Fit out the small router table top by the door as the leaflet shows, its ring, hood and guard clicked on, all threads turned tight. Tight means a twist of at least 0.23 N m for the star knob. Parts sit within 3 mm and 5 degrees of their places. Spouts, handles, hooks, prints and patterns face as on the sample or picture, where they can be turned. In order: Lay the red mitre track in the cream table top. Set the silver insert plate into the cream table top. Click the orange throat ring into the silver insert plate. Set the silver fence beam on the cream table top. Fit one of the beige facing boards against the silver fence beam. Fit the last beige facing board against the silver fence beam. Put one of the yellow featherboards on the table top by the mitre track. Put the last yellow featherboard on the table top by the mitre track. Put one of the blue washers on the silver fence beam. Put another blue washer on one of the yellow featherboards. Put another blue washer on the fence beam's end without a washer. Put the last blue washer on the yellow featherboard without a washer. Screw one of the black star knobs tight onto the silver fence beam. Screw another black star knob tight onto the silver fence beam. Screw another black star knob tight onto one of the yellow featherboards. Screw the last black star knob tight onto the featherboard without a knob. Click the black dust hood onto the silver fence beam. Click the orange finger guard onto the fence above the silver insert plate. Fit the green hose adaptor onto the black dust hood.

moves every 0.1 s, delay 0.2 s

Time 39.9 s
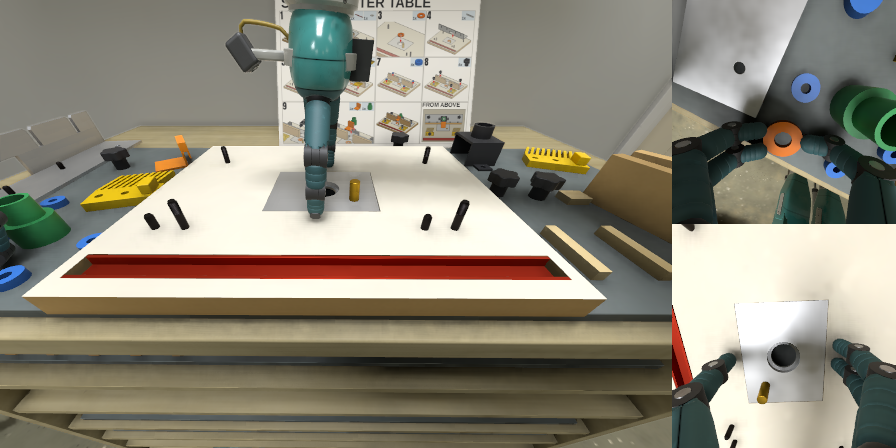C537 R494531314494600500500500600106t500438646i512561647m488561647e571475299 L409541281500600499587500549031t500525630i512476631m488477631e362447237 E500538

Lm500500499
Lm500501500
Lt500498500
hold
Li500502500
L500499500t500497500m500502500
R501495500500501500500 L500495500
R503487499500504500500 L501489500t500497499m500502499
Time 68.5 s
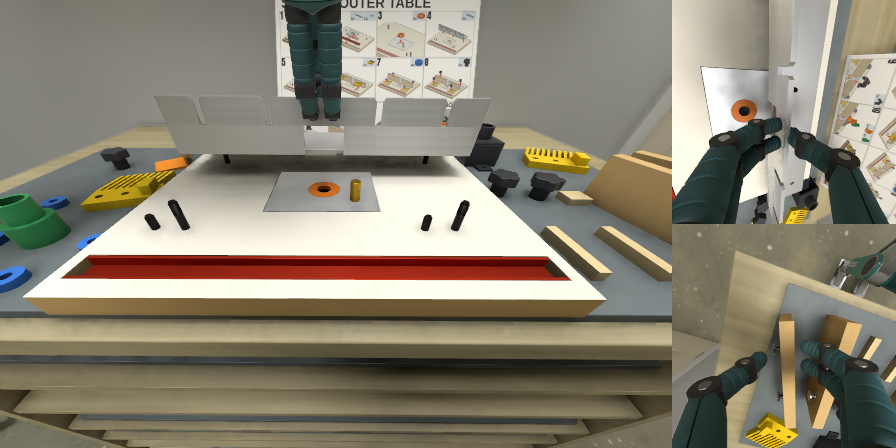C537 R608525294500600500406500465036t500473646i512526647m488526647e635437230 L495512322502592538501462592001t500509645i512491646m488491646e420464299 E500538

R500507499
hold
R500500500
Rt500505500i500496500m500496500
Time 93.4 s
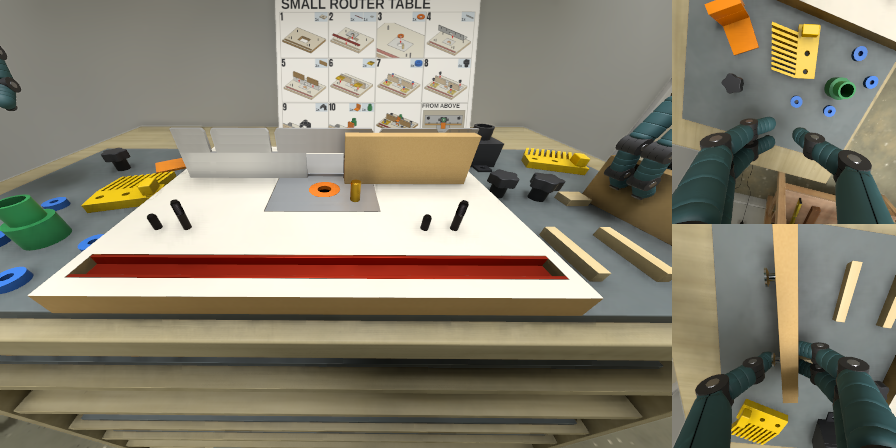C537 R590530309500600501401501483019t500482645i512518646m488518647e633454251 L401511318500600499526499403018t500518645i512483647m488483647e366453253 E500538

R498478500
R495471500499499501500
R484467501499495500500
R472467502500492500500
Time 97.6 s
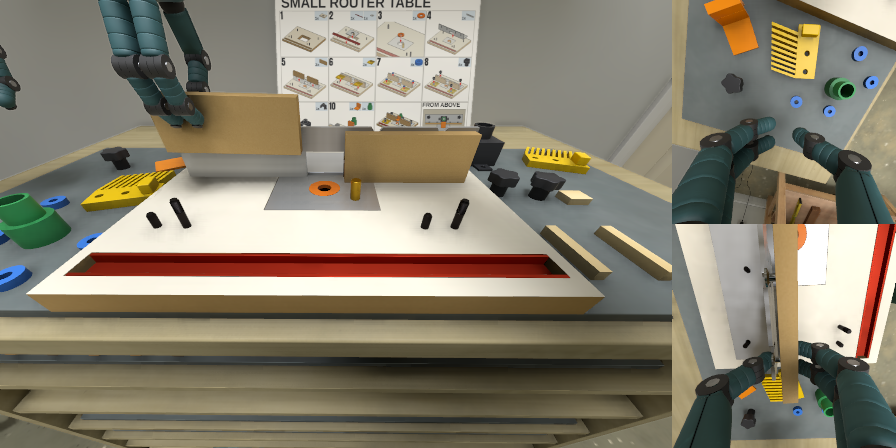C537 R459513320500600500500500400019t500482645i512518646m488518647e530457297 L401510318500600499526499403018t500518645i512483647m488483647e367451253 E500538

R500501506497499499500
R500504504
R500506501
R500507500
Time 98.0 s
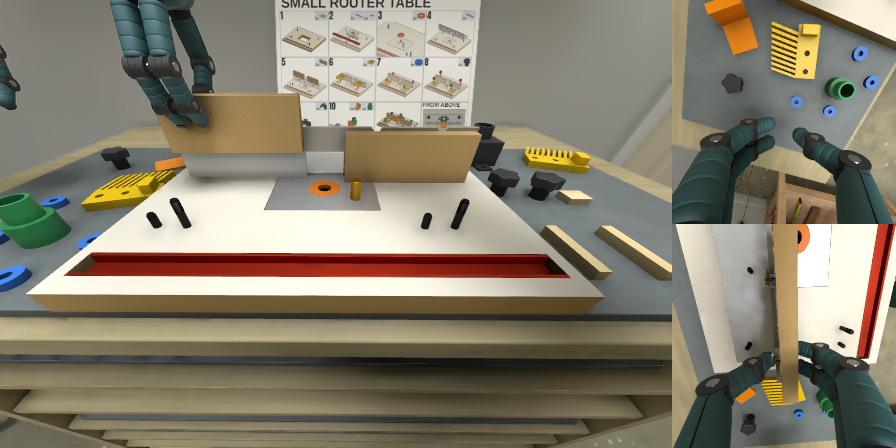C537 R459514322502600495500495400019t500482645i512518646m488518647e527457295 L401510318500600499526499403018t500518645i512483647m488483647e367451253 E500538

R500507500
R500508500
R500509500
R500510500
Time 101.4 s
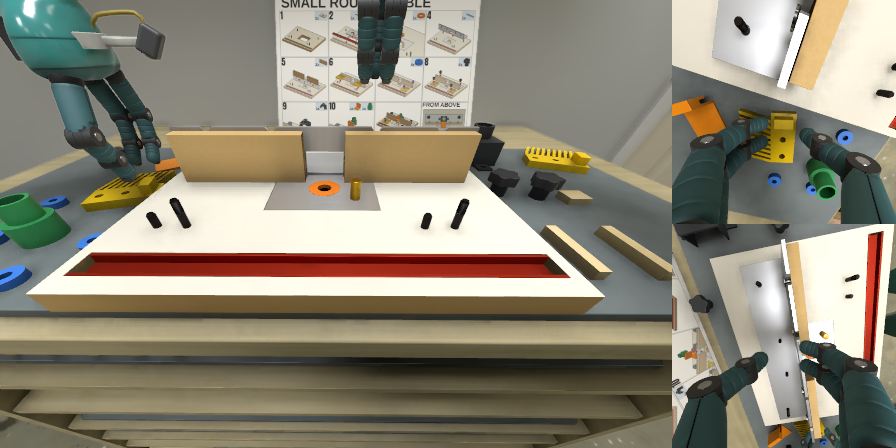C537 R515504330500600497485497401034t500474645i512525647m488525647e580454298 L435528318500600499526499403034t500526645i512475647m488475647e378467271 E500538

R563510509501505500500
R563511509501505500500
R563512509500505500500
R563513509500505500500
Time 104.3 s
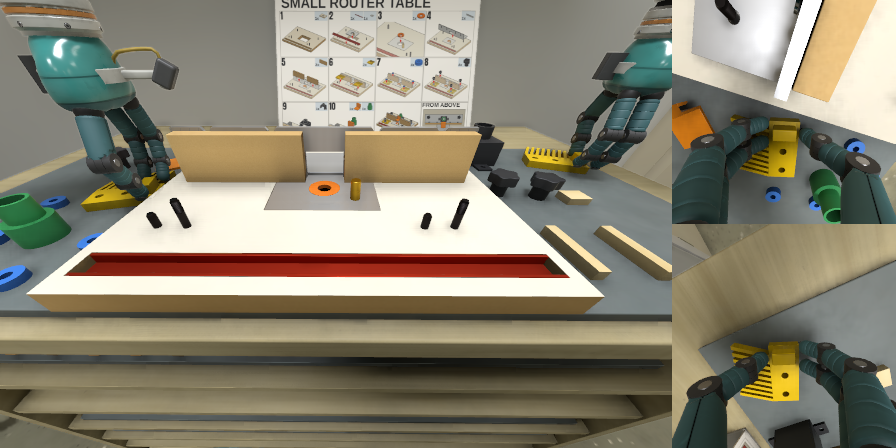C537 R603534342500600500464500407031t500475645i512524647m488523647e622464271 L435535318499600498526499403031t500525645i512476647m488476646e378470272 E500538

Rt500504501i500495500m500494500 Lt500501500i500505500m500504500
Rt500505500i500495500m500494500 Li500505500m500504500
Rt500500499i500495500m500499500 Li500502500m500504500
Rt500507498i500496499m500495498 Li500499500m500504500
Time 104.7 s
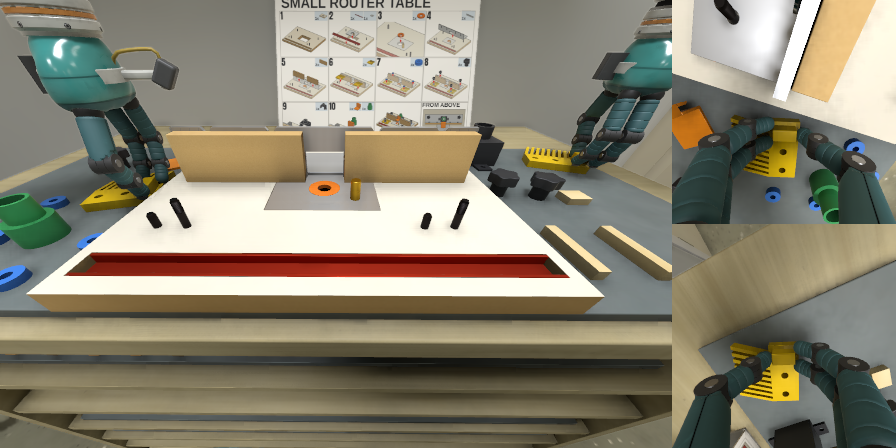C537 R603534342500600500464500407022t500479646i512518647m488518647e622464271 L435535318499600498526499403024t500523645i512482647m488481646e378470272 E500538

Rt500517494i500489496m500487495 Lm500504500
Rt500526489i500484493m500481492 Li500499500m500504500
Rt500520491i500487494m500484493 Lt500495499i500504499m500502499
Rt500520491i500486494m500483493 Lt500485495i500512496m500509496
Rt500519492 Lt500476490i500519492m500516493
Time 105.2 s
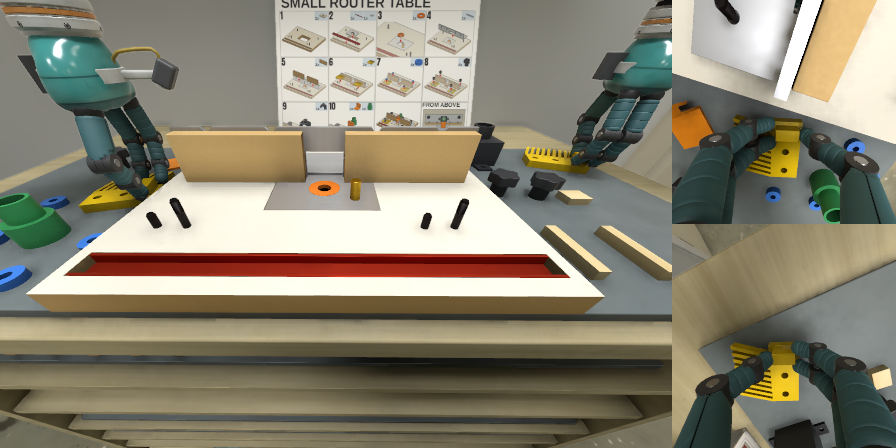C537 R603534342500600500464500407018t500481646i512516647m488517647e622464271 L435535318499600498526499403024t500525645i512482647m488484646e378470272 E500538

Lt500474489i500521491m500519492
hold
Lt500481492i500517493m500513495
Lt500483494i500516494m500511496
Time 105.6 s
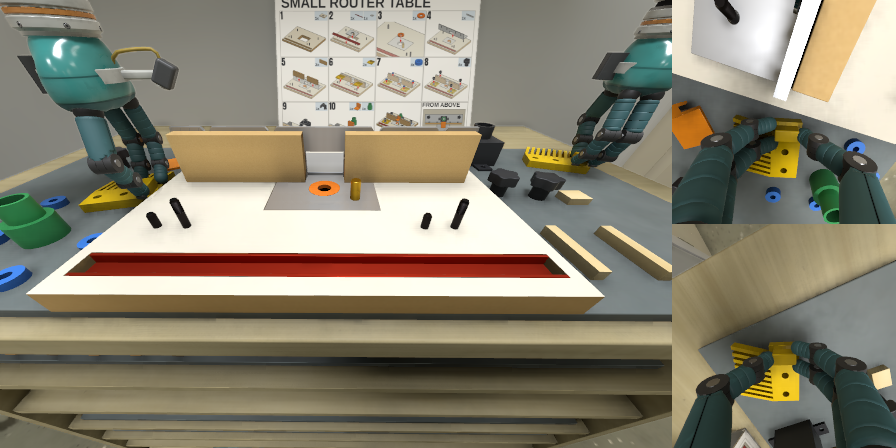C537 R603534342500600500464500407018t500481645i512516646m488517647e622464271 L435535318499600499526499403020t500522645i512484646m488487645e378470272 E500538

Li500512496
Lm500512495
L500499500t500482493i500513495m500513495
R500495500 L500495500
R499489500 L500489500
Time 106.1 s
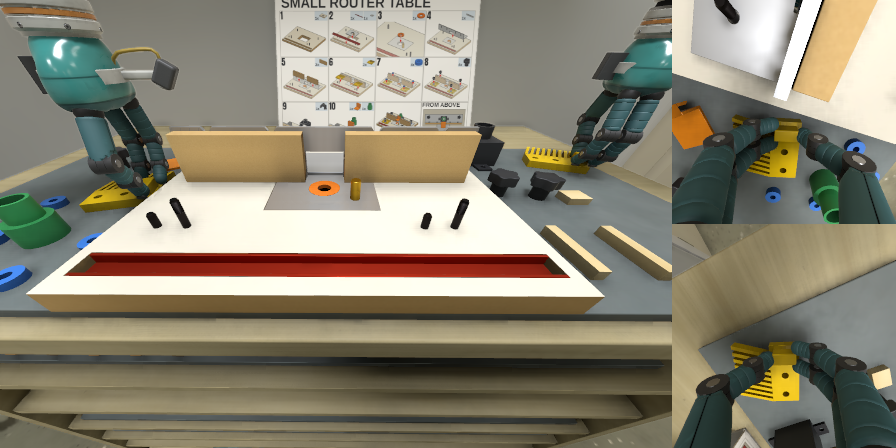C537 R603534342500600500464500407018t500481645i512516646m488517647e622464271 L435535318499600498526499403018t500521645i512486646m488486646e378470272 E500538

R495481497 L500479500t500481492i500514494m500514494
R489476492500499500500 L501470499
R478471484500496500500t500520491i500485494m500482493 L505458496500501500500t500479491i500516493m500516493
R468469476500494500500t500523490i500483493m500480492 L510450492500502500500t500477490i500518492m500518492
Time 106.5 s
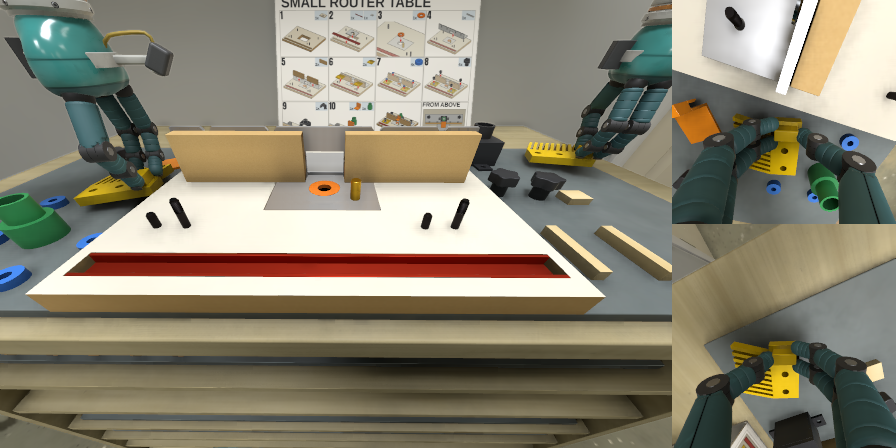C537 R602530341500600500464500407018t500481645i512516646m488517647e622462270 L435530318499600498526499403018t500521645i512486646m488486646e378468272 E500538

R460470470500494501500t500525488i500481492m500478491 L519453485500504500500t500476489e506479507
R457473468500493501500t500526487m500477490 L529463479500507500500e510483511
R455477467499492500500 L538478473500509500500m500519492
R454480467499493500500e497490503 L544491469499511500500
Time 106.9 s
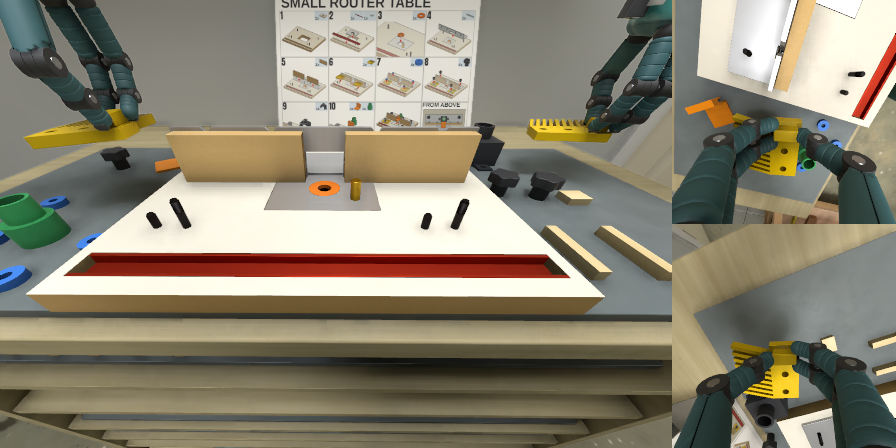C537 R589517332500600501470501404017t500482645i512515646m488516647e625456266 L440511315499600499523499403017t500521644i512486646m488486646e379459273 E500538

R453483466499493501500e496492505 L546505468499511500500
R453485466499492501500e493494509 L544515470500510500500
R452489465499492500500 L535522476500508500500
R451493465500492500500 L524523484500506500500
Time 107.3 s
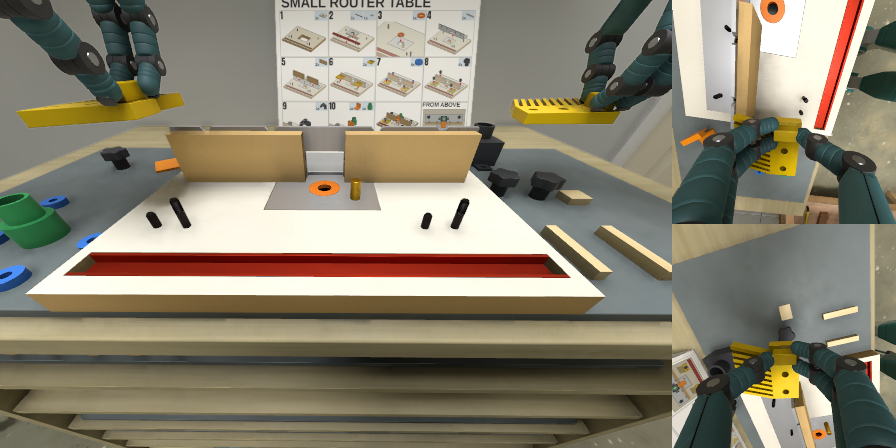C537 R569508317500600500481500402017t500482645i512515646m488516647e624452267 L458506302499600499508499400017t500520644i512486646m488486646e388459282 E500538

R452502466500492501500 L512520492
R455510468499493501500 L503514497
R466520475499494501500 L500507500
R477526483 L500503500
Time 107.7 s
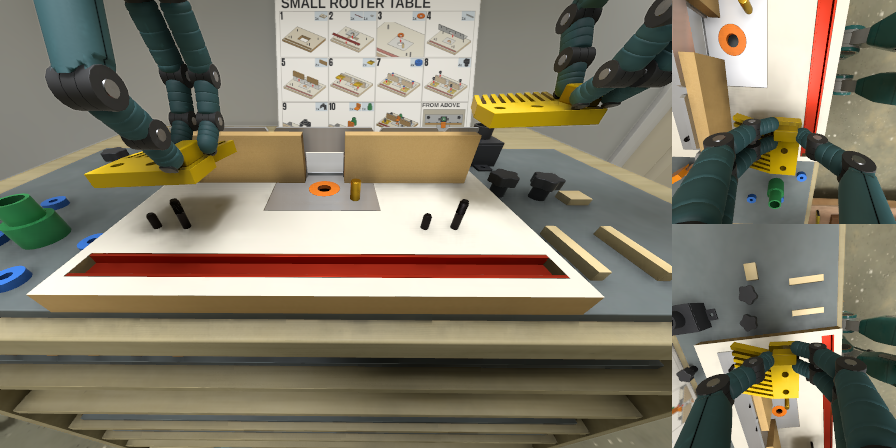C537 R548506302500600500494500400017t500482645i512515646m488516647e617452275 L469515294499600499499499400017t500520644i512486646m488486646e396465288 E500538

R488522491500498500500
R496514497
R500507500
R500503500
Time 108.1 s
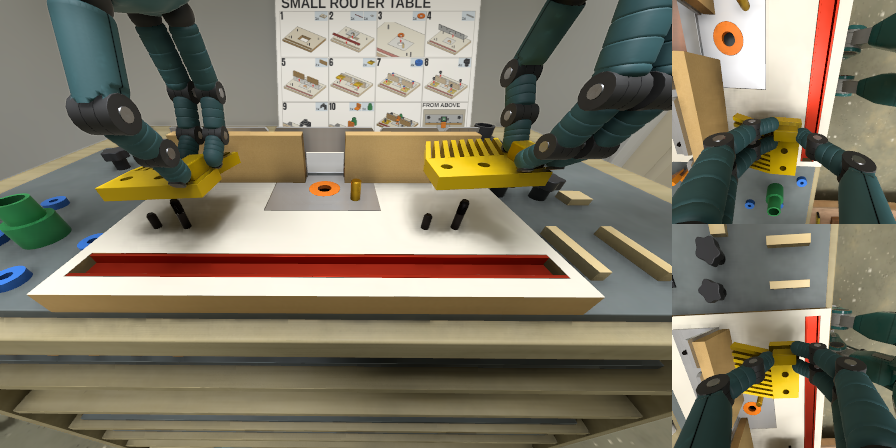C537 R537515294500600500500500400017t500482645i512515646m488516647e611458282 L469517294499600499499499400017t500520644i512486646m488486646e396466288 E500538

R500501500
hold
R500500500500500501500
hold
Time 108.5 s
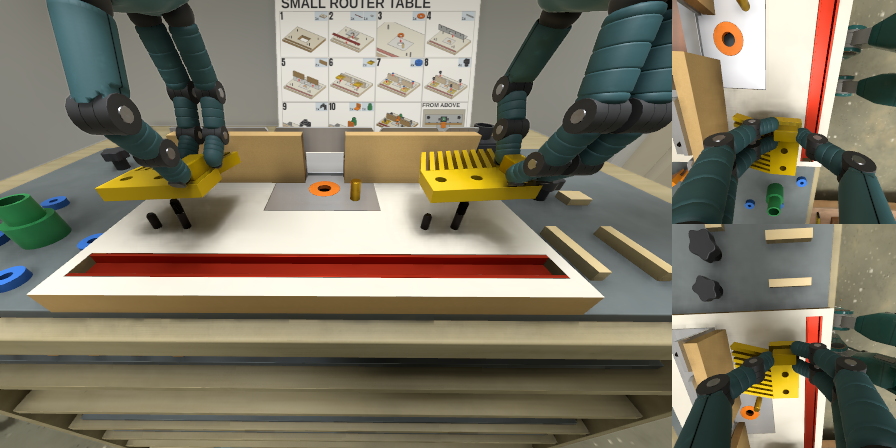C537 R537517294500600500500500400017t500482645i512515646m488516647e610460282 L469517294499600499499499400017t500520644i512486646m488486646e396466288 E500538

hold
R500501501499499503500 L500501501503500503500
R501503501499499506500 L501503501505499506500
R501505501499500505500 L501505500
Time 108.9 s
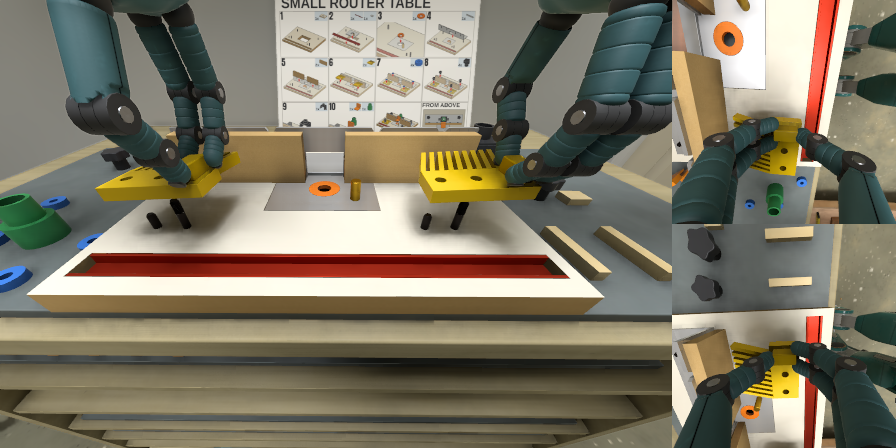C537 R537517294499600500500500400017t500482645i512515646m488516647e611460282 L469517294499600499499499400017t500520644i512486646m488486646e396466288 E500538

R500506500 L501506500
R499506500e500500500 L499507500t500478490m500520491
R499507500 L499508500
R500508500 L500509500
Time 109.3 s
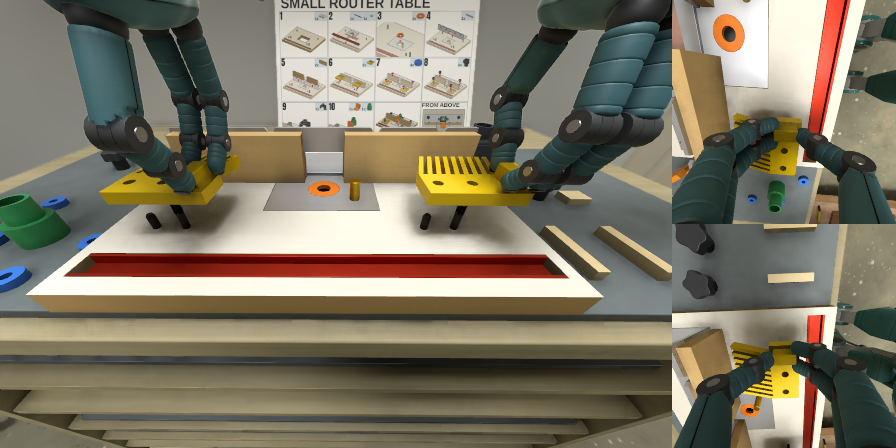C537 R537519294493600498500498400017t500482645i512515646m488516647e613461279 L469519295494600503500503400017t500520644i512486646m488486646e398467289 E500538

R500510500 L501510499t500477490m500518492
R500512500 L500511500
R500512500 L500512500
R500511500 L500512500
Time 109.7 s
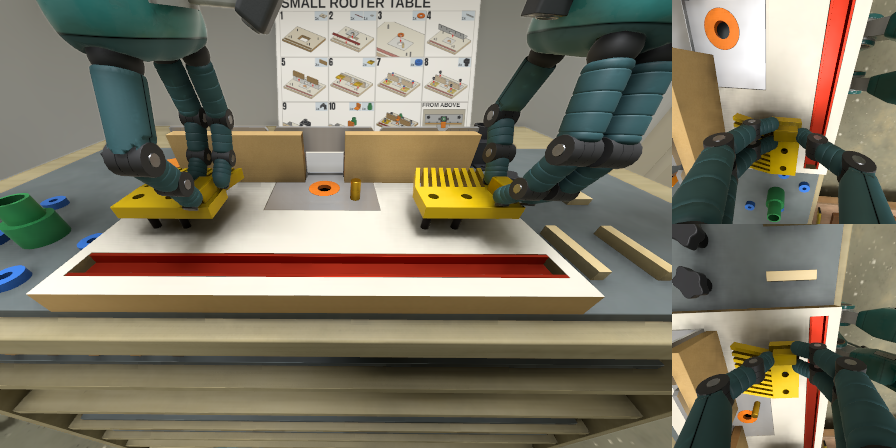C537 R537523294493600498501498400017t500482645i512515646m488516647e613462279 L469523294494600503499503400017t500521644i512486646m488486646e398469289 E500538

R500509500t500519492i500485494m500482493 L500510500t500482493i500514494m500514494
R500506500t500507498i500495498m500494498 L500505500t500494498i500505498m500505498
Rt500499500i500501500m500501500 Lt500501500i500499500m500499500
Rt500498500i500502500m500502500 Lt500502500i500498500m500498500
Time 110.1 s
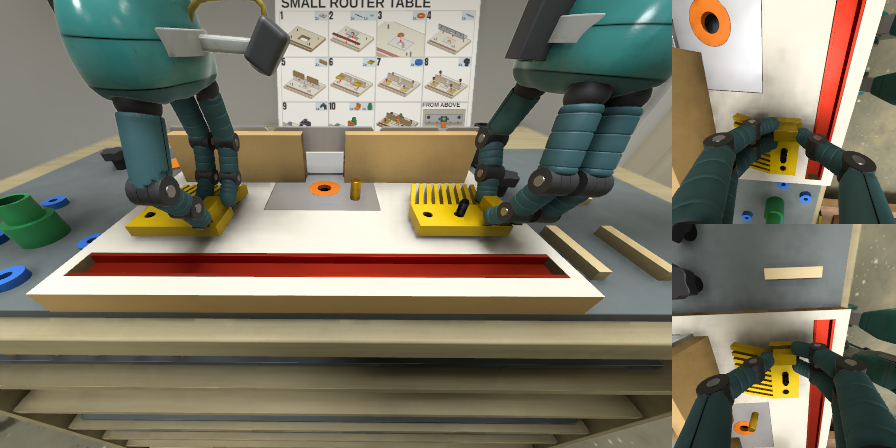C537 R537528294493600498501498400017t500482645i512515646m488517647e613465279 L469528294494600503500503400017t500521644i512486646m488486646e398472289 E500538

Rt500497500i500503500m500503500 L500501500t500503500i500497500m500497500
Rt500496500i500504500m500504500 Lt500504500i500496500m500496500
Rt500493500i500508500m500507499 Lt500506500i500490500m500491500
Rt500492500i500508500m500507499 Lt500504501i500489501m500490500
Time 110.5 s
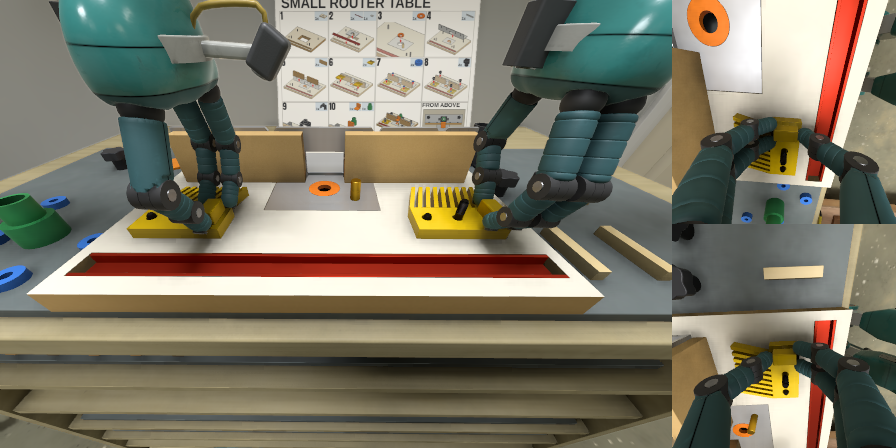C537 R537528294493600498501498400022t500479645i512518646m488519647e613466279 L469529295494600503499503400022t500523645i512484646m488483646e398473289 E500538

Rt500493500i500505500m500504499 Lt500500501i500489501m500494500
Rt500494500m500501500 Li500496500
Li500500501
Ri500499500 Li500502500
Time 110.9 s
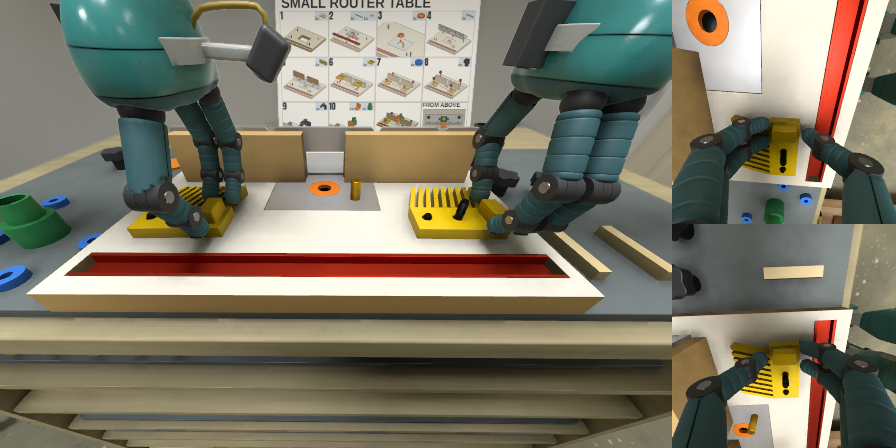C537 R537528294493600498501498400036t500473645i512525646m488526646e613466279 L469529295494600503499503400036t500528645i512474646m488475646e398473289 E500538

Rt500499500
Rt500501500
Rt500501501
Rt500502501 L500499500
Rt500502501 L500495500
Rt500503500 L500489500
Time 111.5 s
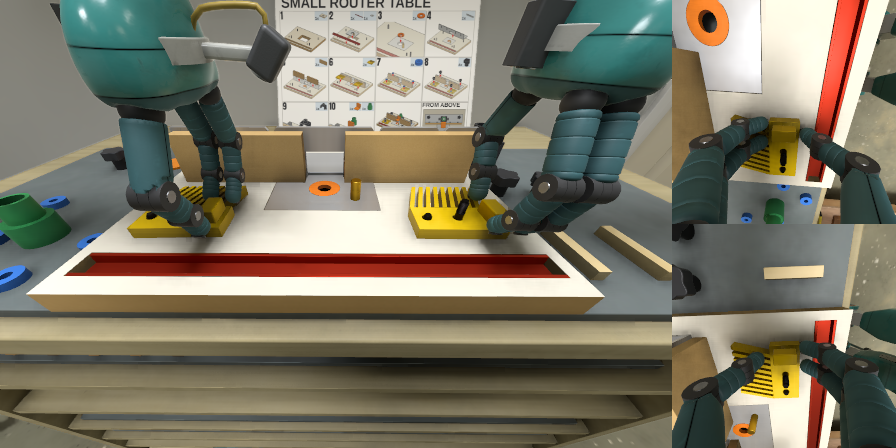C537 R537528294493600498501498400038t500470645i512525646m488525647e613466279 L469529295494600503499503400034t500526646i512474647m488475646e398473289 E500538

L500480500
Rt500503500 L500474500
L500477500
Rt500502500 L500484500
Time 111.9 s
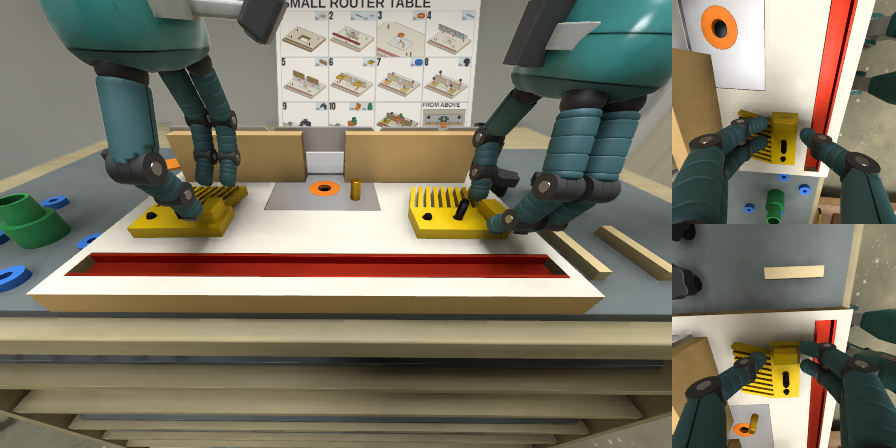C537 R537528294493600498501498400036t500472646i512525646m488525647e613466279 L469522294494600503499503400034t500526646i512474646m488475646e398470289 E500538

hold
L500498500
Rt500501499
hold
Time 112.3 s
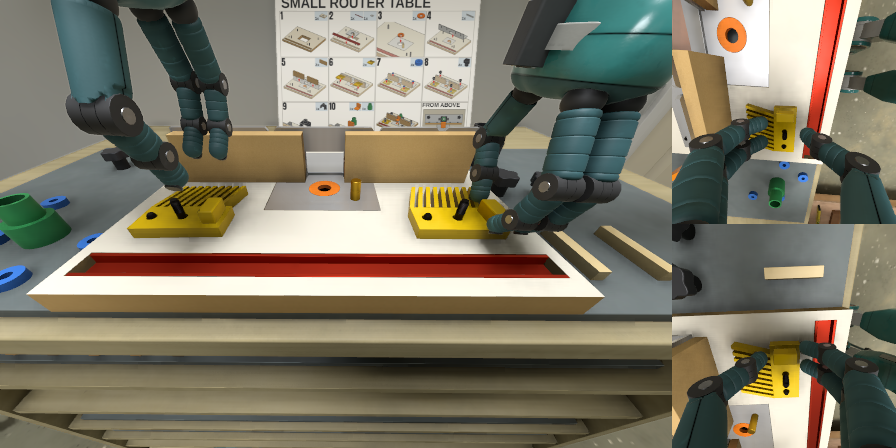C537 R537528294493600498501498400035t500474646i512525646m488525647e613466279 L469517294494600503499503400034t500526646i512474647m488475646e399466290 E500538

hold
R500500500 Lt500507502i500493502m500493502
Lt500519504i500478504m500478504
Rt500499500 Lt500538503i500464503m500466503
Lt500544498i500462499m500459498
Lt500531496i500472496m500470496
Lt500516495i500483496m500482496
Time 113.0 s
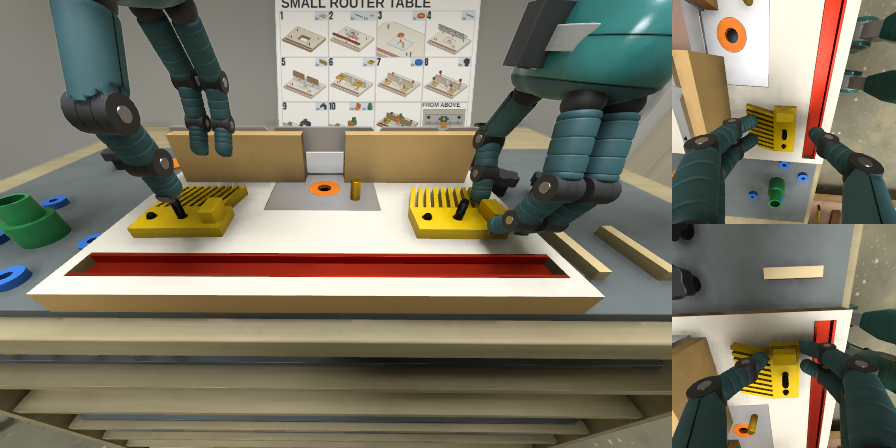C537 R537528294493600498501498400034t500474645i512525646m488525647e613466279 L469517294494600503499503400069t500543650i512456651m488457650e399466290 E500538

Rt500501500 Lt500505498
hold
hold
R500494500 L499496500i500499500
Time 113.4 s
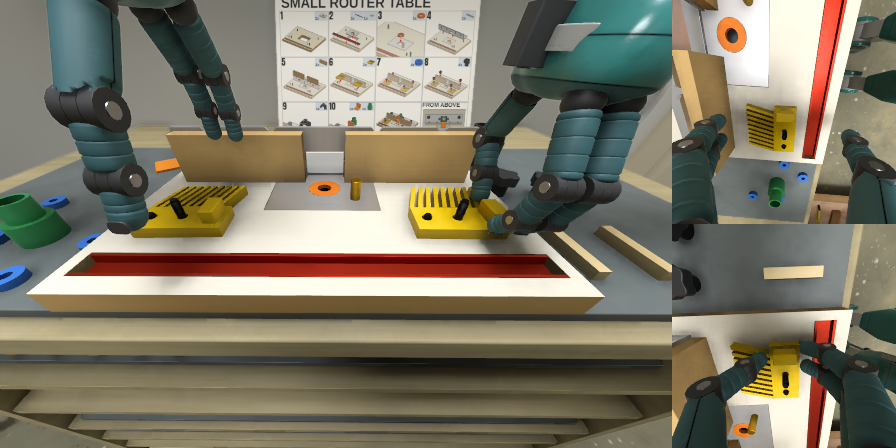C537 R537528294493600498501498400035t500473645i512525646m488525647e613466279 L469517294494600503499503400126t500574646i512428647m488427647e399466290 E500538

R501487500500498500500 L497491501500498500500
R504479502500493500500 L492486502500494500500
R509475504500486500500 L485483504500490500500t500496500i500504500m500504500
R516474508500473499500 L474485507500484499500t500488500i500512500m500512500
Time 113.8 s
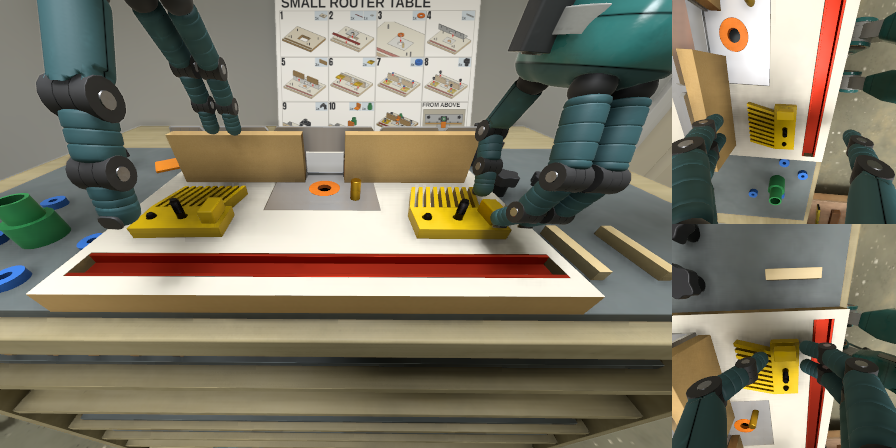C537 R537525294493600498502498400034t500474645i512525646m488525647e614464279 L468515295494600503501503400126t500575646i512426647m488427647e398465289 E500538

R523476512500462499500 L465490510500477499500m500512500
R527480514501454499500e512485486 L457498513499472499500t500490500i500511500m500511500
R530485515501450499500e511487486 L452503515499468498500t500493500i500510500m500511500
R531488515501449499500 L451508514500467498500t500494500i500511500m500511500
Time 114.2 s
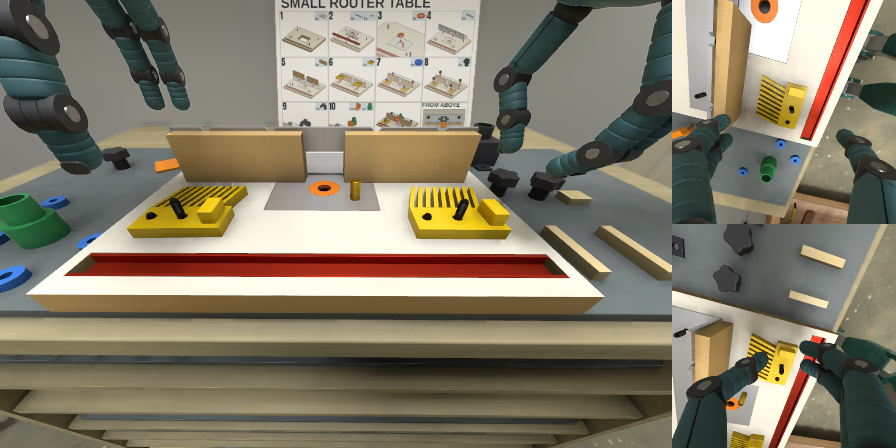C537 R544515298495600496538499408034t500474645i512525646m488525647e617458276 L458509298494600502524503403112t500566646i512436647m488437647e389460283 E500538

R531491515501449499500 L451511514500467499500t500494500i500511500m500511500
R531493515501448499500 L451514514500468499500t500494500i500511500m500511499e477491467
R531494515501448500500 L452517514500468499500t500493499i500511496m500512494
R531496515501448500500 L453519514501469499500t500492499i500511492m500512490
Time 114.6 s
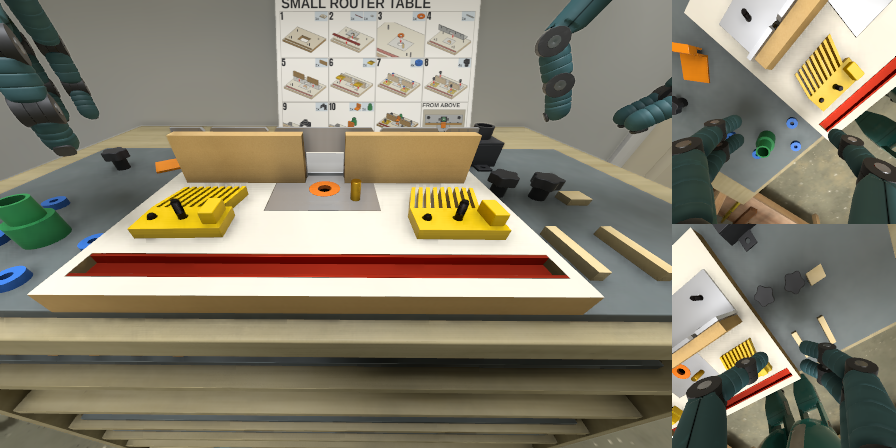C537 R557509304499600496591499458034t500474645i512525646m488525647e622454269 L437512304497600499567501426092t500558646i512448647m488449647e375458268 E500538

R531497515501448500500 L455521513501471499500t500492499i500512486m500513485
R531498515501449500500e508493486 L460523512501474499500t500491497i500512487m500511489
R531499515501449501500e507494487 L467525510501478500500t500491493i500511491m500510493
R531500515501449501500 L477525507501485500500t500491490i500510496m500508498
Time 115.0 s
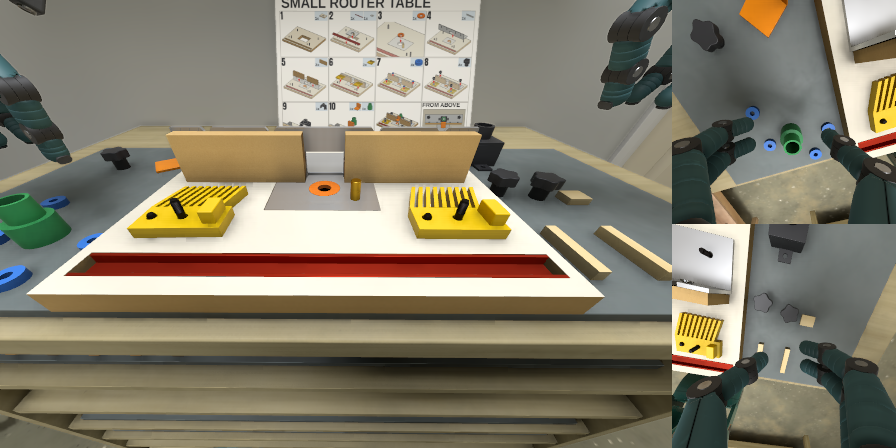C537 R571507311501600498594500534034t500474645i512525646m488525647e626453264 L417520309499600498593500464069t500549645i512462640m488464638e367455256 E500538

R530503514501451501500 L486524503500491500500t500487486i500502498m500505499
R525504513501457501500 L494516502501496500500t500489490i500504500m500504500
R520505510500465500500 L499511501t500491494i500503500
R513506506500477500500 L501506500500500500500t500494498i500503500m500501500
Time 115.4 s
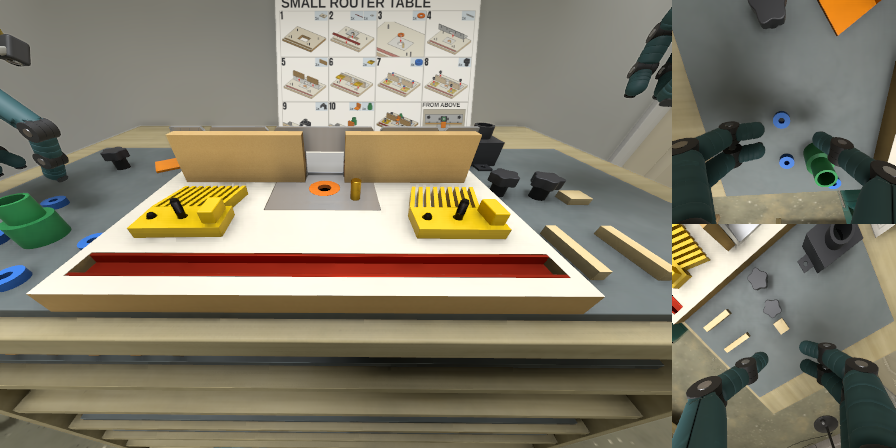C537 R584507317500600500547500589034t500474645i512525646m488525647e629451258 L406531313500600498599499488045t500537636i512474631m488475631e366457252 E500538

R507506504500487500500 Lt500497501i500501500
R503504502500494500500 L500501500t500500501i500504499m500503499
Lt500498500i500501500m500500499
hold
